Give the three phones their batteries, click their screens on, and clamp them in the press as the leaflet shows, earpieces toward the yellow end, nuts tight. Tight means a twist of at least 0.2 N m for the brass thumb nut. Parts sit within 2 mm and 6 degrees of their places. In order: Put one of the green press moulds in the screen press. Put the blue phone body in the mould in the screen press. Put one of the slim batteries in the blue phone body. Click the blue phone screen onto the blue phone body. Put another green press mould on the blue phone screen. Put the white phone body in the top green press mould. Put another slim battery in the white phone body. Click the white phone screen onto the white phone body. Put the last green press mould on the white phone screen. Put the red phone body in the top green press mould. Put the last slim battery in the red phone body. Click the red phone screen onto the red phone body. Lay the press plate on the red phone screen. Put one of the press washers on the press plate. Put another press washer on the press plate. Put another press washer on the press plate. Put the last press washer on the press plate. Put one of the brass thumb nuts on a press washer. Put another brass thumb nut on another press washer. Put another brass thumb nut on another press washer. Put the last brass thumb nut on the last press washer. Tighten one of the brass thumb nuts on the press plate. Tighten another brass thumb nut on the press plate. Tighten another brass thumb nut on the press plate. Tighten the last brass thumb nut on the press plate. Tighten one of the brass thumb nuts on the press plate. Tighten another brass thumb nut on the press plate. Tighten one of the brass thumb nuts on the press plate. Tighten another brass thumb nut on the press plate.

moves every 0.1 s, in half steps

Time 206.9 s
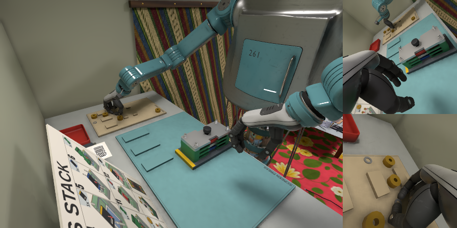C531 R435608429500600500409500542003t518533607i519558608m506545565e505553475 L549571329500600500582500443033t515477625i524429626m507429625e632551307

R500486500501498499500
R500464500501492499500
R504432498500472500500t500503498
R515412495500452500500t500502499i500497499
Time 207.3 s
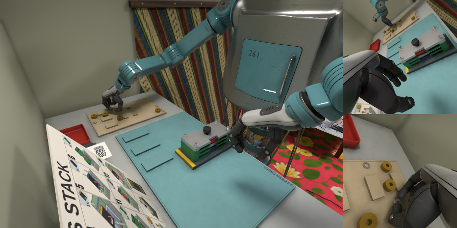C531 R435600428500600500406500534003t518533607i519558608m506545565e504551479 L548571329500600500582500443033t515477625i524429626m507429625e632551307

R535404486500438500500m500499501
R554408476499430499500m500499502
R576426467500428497500t500503498e500460565
R591446459501428499500i501496498e503464554
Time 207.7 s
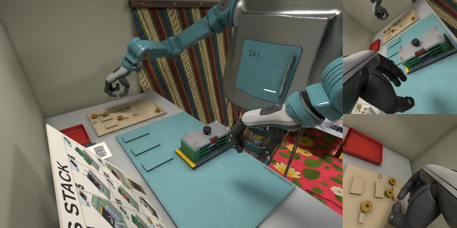C531 R446582424499600500401499486003t518533607i518558608m507544567e503543493 L549571329500600500582500443033t515477625i524429626m507429625e632551307

R603472453501428499500
R607488451499428499500t500504498m500501499
R608498452499428499500m500501498
R611502452500428497500
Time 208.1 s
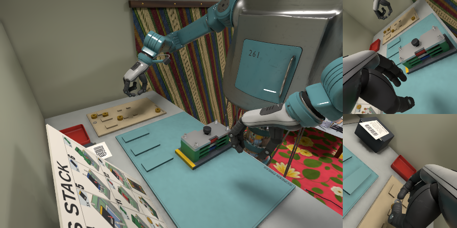C531 R468578415499600500421499438003t518533607i519558608m506545566e505539500 L549571329500600500582500443033t515477625i524429626m507429625e632551307

R610502451500428497500
R610502451500428497500
R610500451500428497500
R610500451500428497500
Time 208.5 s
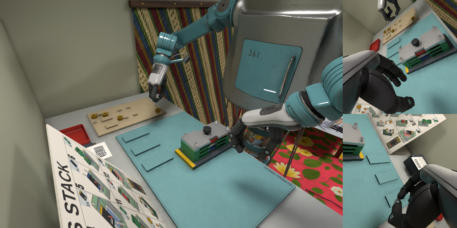C531 R491578405499600501462500407003t518533607i519558608m507545565e505540499 L549571329500600500582500443033t515477625i524429626m507429625e632551307

R610500451499428499500
R610502451499428499500
R610500451500428497500
R607500451500430497500
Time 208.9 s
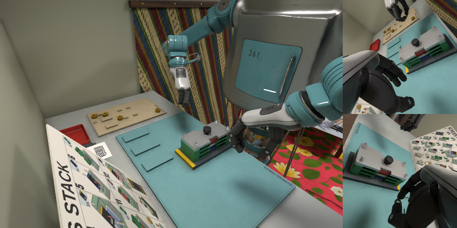C531 R515578395500600500514500401003t518533607i519558608m507545565e502545488 L549571329500600500582500443033t515477625i524429626m507429625e632551307

R607500451500430497500
R605504453500430500500
R589516459500438500500t501503498
R568530470500450500500i501495497
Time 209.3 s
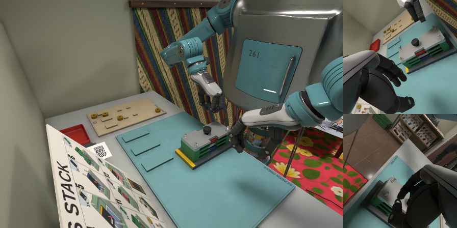C531 R536579386500600500560500420003t518533607i519558608m507545565e501550469 L549571329500600500582500443033t515477625i524429626m507429625e632551307

R537534483499470499500
R514532494499486499500
R503520500i500496498
Rt499502499i500497498m500500501
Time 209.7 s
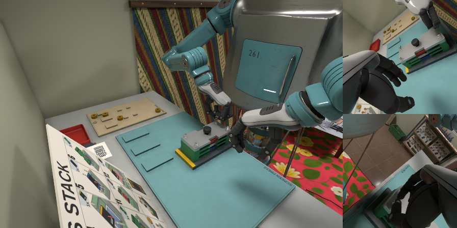C531 R541585383500600500571500430003t519533607i519558608m507545565e503553465 L549571329500600500582500443033t515477625i524429626m507429625e632551307

R500500500m500499502
hold
hold
R500500500501500499500
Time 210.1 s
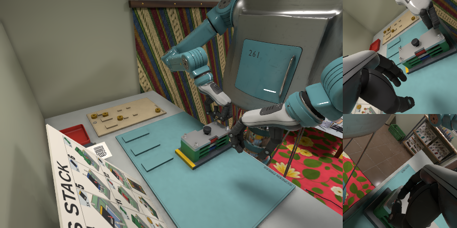C531 R541585383500600500571500430003t518533607i518558608m507544567e503553465 L549571329500600500582500443033t515477625i524429626m507429625e632551307

hold
R501504499
R500510500
R500514500
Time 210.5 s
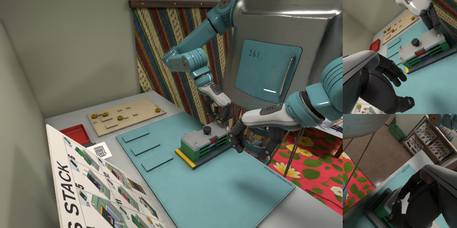C531 R541586383501600500571499430003t518533607i518558608m507544567e504553465 L549571329500600500582500443033t515477625i524429626m507429625e632551307

R500516500
R500516500
R500512500i500498499m500500501
R500506500t500501500i500499500
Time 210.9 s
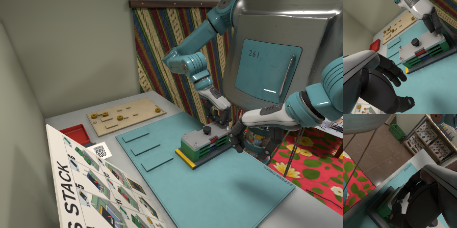C531 R541589383501600500571500430003t518533607i518558608m507544567e505554466 L549571329500600500582500443033t515477625i524429626m507429625e632551307

Rt500499500i500501500m500500499
Rt500498500m500500499
Rt500497500i500503500
Rt500499500i500503500m500500503
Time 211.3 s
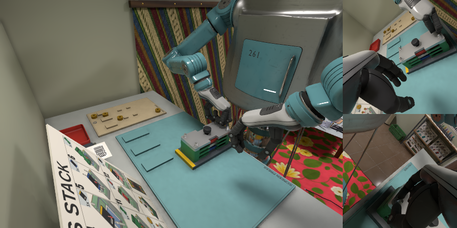C531 R541590383501600500571500430005t518531607i518559608m507544567e505554466 L549571329500600500582500443033t515477625i524429626m507429625e632551307

Ri500504500m500500505
R500498500t500498499i499504500m500500506
R500492500t500498499
R499472501t499497500i499503500m500500503
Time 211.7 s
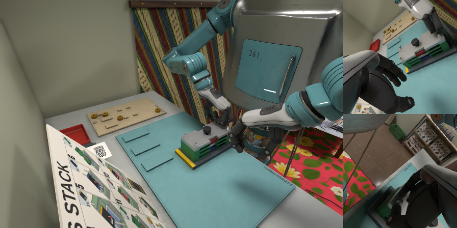C531 R541589383501600500571500430009t518529606i518564608m507543573e504554466 L549571329500600500582500443033t515477625i524429626m507429625e632551307

R490454502500504500500
R457448509501526501500
R420452519501550501500
R395470526500564500500
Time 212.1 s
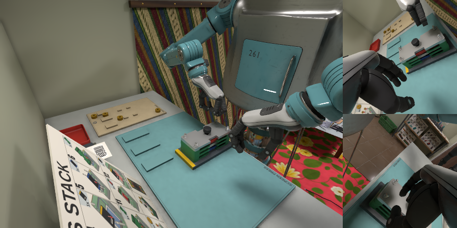C531 R533579385500600501557500418012t517528607i517566608m507543574e501549470 L549571329500600500582500443033t515477625i524429626m507429625e632551307

R381490530499566499500
R375500530500568500500
R374502529500568500500
R374500529500568500500
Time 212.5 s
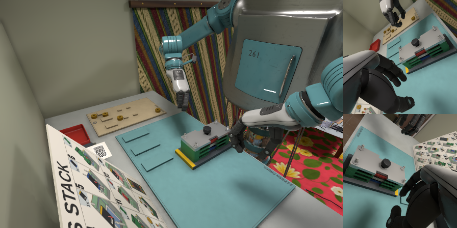C531 R507578391501600500510500401012t517528607i517566608m507543574e501545485 L549571329500600500582500443033t515477625i524429626m507429625e632551307

R375500530501568501500
R375500530501568501500
R375502530500568503500
R375502530500568503500
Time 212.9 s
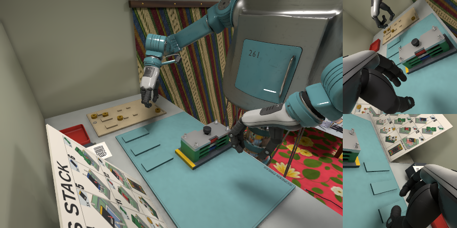C531 R480578397501600500461500408012t517528607i517566608m507543574e501542489 L549571329500600500582500443033t515477625i524429626m507429625e632551307

R375502530501568501500
R374500529501568501500
R374500529501568501500
R377502529500568503500
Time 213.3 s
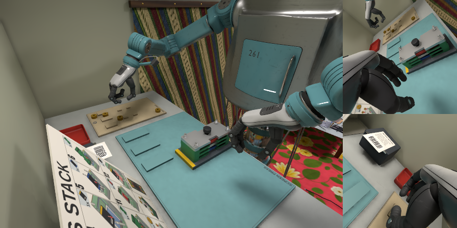C531 R453578403501600500422501438012t517528607i517566608m507543574e499542484 L549571329500600500582500443033t515477625i524429626m507429625e632551307

R377508529500568503500
R381526527501568501500
R389546524501568501500
R410572518503566503500
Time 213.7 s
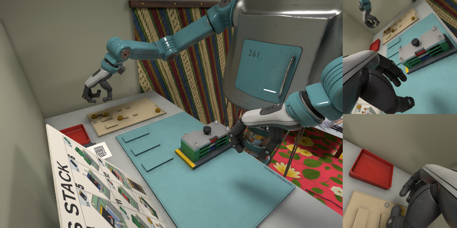C531 R427583409501600499401501484012t517528607i517566608m507543574e496543470 L549571329500600500582500443033t515477625i524429626m507429625e632551307

R435590512503562503500
R466586504503544503500
R487566499502522504500
R497536497500508503500
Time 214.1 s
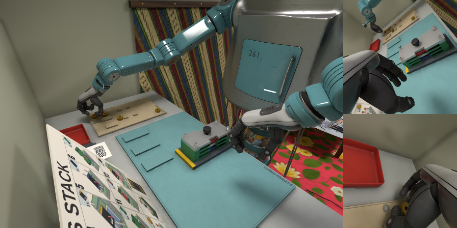C531 R418599411501600500401501516012t517528607i517566608m507543574e497544455 L549571329500600500582500443033t515477625i524429626m507429625e632551307

hold
R501502499
hold
R501502499
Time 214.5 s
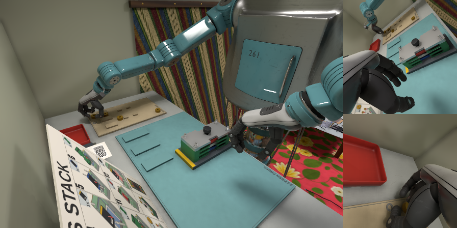C531 R418601411500600500402500517012t517528607i517566608m507543574e498544454 L549571329500600500582500443033t515477625i524429626m507429625e632551307

R501512499
R503524497
R501530499
R500528500
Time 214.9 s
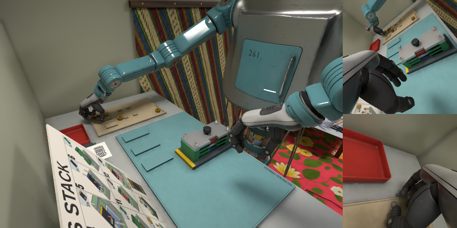C531 R418605410500600500401500517012t517528607i517566608m507543574e499545453 L549571329500600500582500443033t515477625i524429626m507429625e632551307

R500522500
R501514499
hold
R500504500
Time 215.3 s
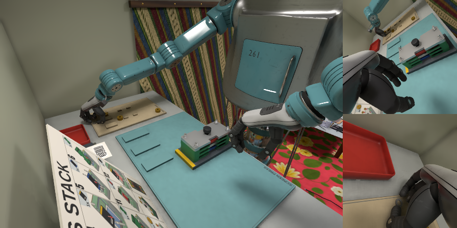C531 R418608410500600500401500517012t517527607i517566607m507543574e499545451 L549571329500600500582500443033t515477625i524429626m507429625e632551307

hold
Rt501500499
Rt501503499i500498500
Rt501505500i501495500
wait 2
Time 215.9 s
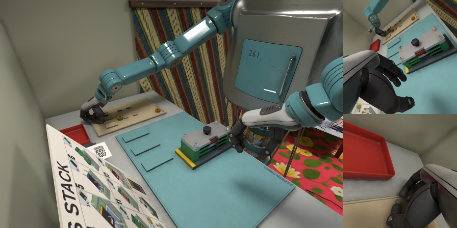C531 R418608410500600500402500517007t518531606i518563607m507543574e499545451 L549571329500600500582500443033t515477625i524429626m507429625e632551307

Rt500502500i500496501
R500502500i500496501
Rt500502500i500496500
Rt500503500i501495500
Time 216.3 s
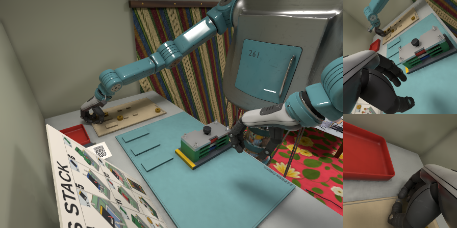C531 R418608410500600500401500517003t518533606i518559608m507543574e499545451 L549571329500600500582500443033t515477625i524429626m507429625e632551307

Rt500499500i500499500
Rt500501498i500497498m500500498
Rt500502498i500497498m500500497
Rt501504498i501496498m500500497
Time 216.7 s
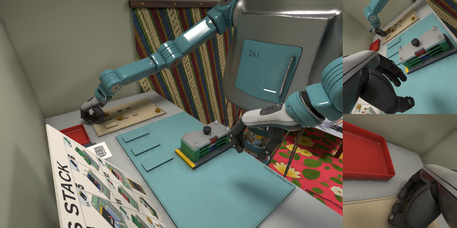C531 R418608410500600500401500517003t518533606i518559607m507543572e499545451 L549571329500600500582500443033t515477625i524429626m507429625e632551307

Rm500500497
Rm500500497
Rm500500497
Rm500500497
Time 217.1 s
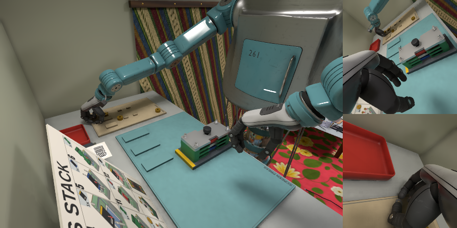C531 R418608410500600500402500517003t518533606i519559608m507544569e499545451 L549571329500600500582500443033t515477625i524429626m507429625e632551307

hold
Rm500500497
hold
R501500499
R503486500
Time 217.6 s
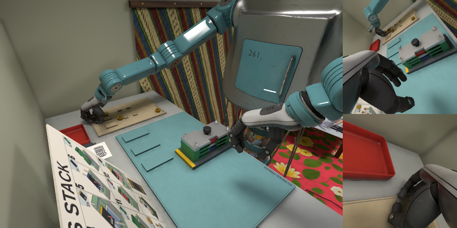C531 R418608410500600500401500517003t518533606i519559608m507544565e499545451 L549571329500600500582500443033t515477625i524429626m507429625e632551307

R501466501500496500500
R504436498500486500500
R511414494500474500500
R532402483500466500500
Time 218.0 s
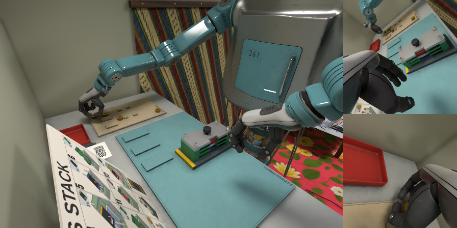C531 R420596410500600500400500507003t518533606i519559608m507544565e498545459 L549571329500600500582500443033t515477625i524429626m507429625e632551307

R551404473501462499500
R573422461501460499500
R590446452501460499500e502502537
R602470447500460497500e507508528
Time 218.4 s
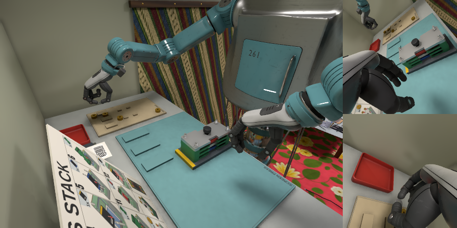C531 R434579402499600500402499479003t518533606i519559608m507544565e497545468 L549571329500600500582500443033t515477625i524429626m507429625e632551307

R606488445500460497500e512514516
R609496442500460497500e513516506
R608500441500460497500
R608502441499458499500
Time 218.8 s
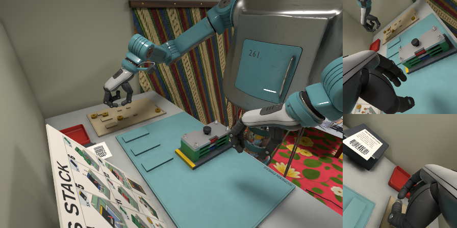C531 R457577391500600500412500452003t518533606i519559608m507544565e500548470 L549571329500600500582500443033t515477625i524429626m507429625e632551307

R610502441499460499500
R609500442500460500500
R606500443501460499500
R606502443500460497500
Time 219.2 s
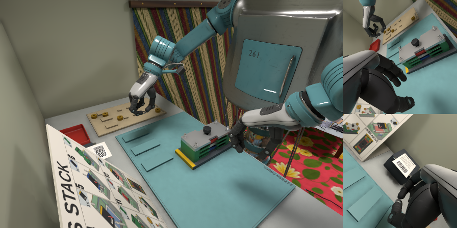C531 R480578379499600500430500428003t518533606i519559608m507544565e502551466 L549571329500600500582500443033t515477625i524429626m507429625e632551307

R608500444500460497500
R608500444500460500500e508508459
R601504446500462500500
R584518455499466499500
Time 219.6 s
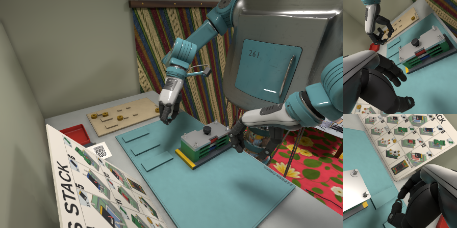C531 R503578368499600500454500411003t518533606i519559608m507544565e505554458 L549571329500600500582500443033t515477625i524429626m507429625e632551307

R562534467500474497500
R535538483500484500500
R514530494
R503518500
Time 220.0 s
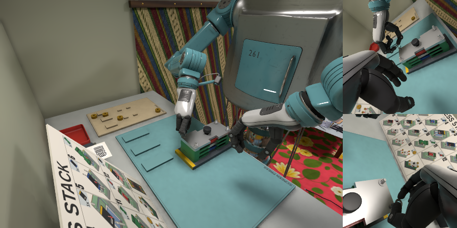C531 R512585363499600500466500406003t518533606i519559608m507544565e508557455 L549571329500600500582500443033t515477625i524429626m507429625e632551307

R500506500499500499500
hold
hold
R500500500503500500500
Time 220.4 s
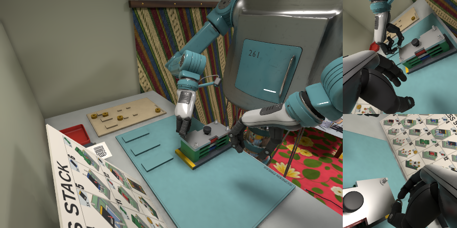C531 R512585363500600500466500406003t518533606i519559608m507544565e508557456 L549571329500600500582500443033t515477625i524429626m507429625e632551307

R501502499506500500500
R501506499
R501510499
R500514500
